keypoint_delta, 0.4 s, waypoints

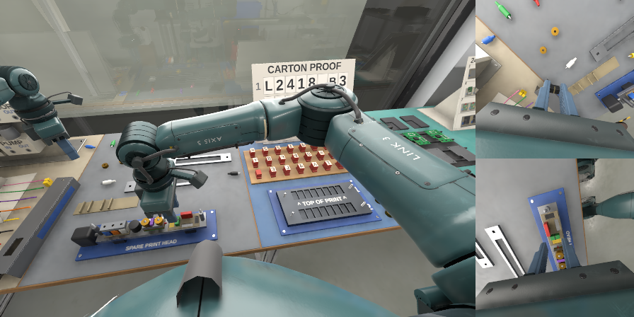R -156 407 229, 0 100 0, 13 0 -99, 29. L -487 376 399, -1 100 -1, 70 -1 -71, 19. Base. Head -8 45. Camera 1306, 0 71 71, 100 0 0

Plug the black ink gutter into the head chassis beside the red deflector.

R571474532512499496490499505 L500500500487500514514500487 B500500500
